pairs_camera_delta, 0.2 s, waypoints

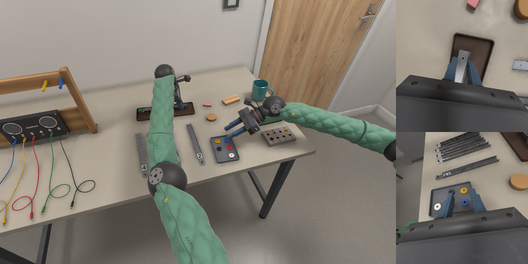R 132 0 942, -82 49 29, -19 -71 68, 38. L -87 -139 1125, 27 53 80, 14 80 -58, 23. Camera 744, -2 -69 -72

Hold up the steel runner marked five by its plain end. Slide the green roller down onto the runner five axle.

R: position x=+0 y=+0 z=+0 | L: position x=+0 y=+3 z=+3 rotation rx=+0.0 ry=-0.1 rz=+0.1 grip=-23
